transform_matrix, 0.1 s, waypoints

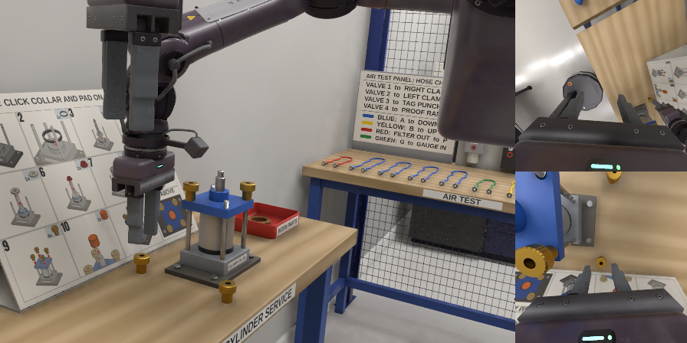R 559 26 68, -1 0 -100, -19 98 0, 37. L 378 276 291, 0 0 -100, 88 -48 0, 62. Base. Camera 27 678 358, 45 -87 -21, -88 -48 8
right matrix: -0.982 -0.188 -0.006 0.559 -0.188 0.982 0.000 0.026 0.006 0.001 -1.000 0.068; gripper: 0.037
left matrix: 0.482 0.876 -0.001 0.378 0.876 -0.482 -0.001 0.276 -0.001 -0.001 -1.000 0.291; gripper: 0.062
base: 0.000 0.000 0.000

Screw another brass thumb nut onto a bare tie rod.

right matrix: -0.968 -0.252 -0.004 0.559 -0.252 0.968 0.000 0.026 0.004 0.001 -1.000 0.065
left matrix: 0.481 0.877 -0.003 0.379 0.877 -0.481 0.001 0.276 -0.001 -0.003 -1.000 0.292
